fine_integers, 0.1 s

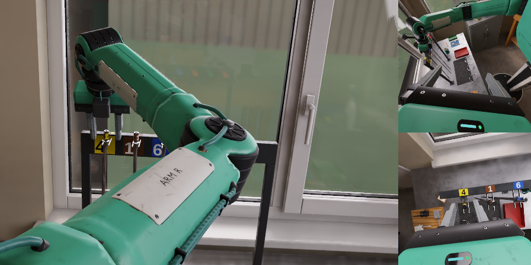R 792 -77 1341, 37 8 -93, 23 -97 1, 42. L 479 211 1525, 9 -82 -56, -92 15 -36, 110. Camera -75 -401 1656, 94 13 -31, 16 -98 7
79215,-7655,134050,-30281,-3521,-5880,4246,47914,21088,152518,14003,-19975,11274,11000

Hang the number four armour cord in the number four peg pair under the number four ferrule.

78520,-7836,135725,-30233,-3503,-5938,4246,47894,21071,152530,14003,-19995,11275,11000
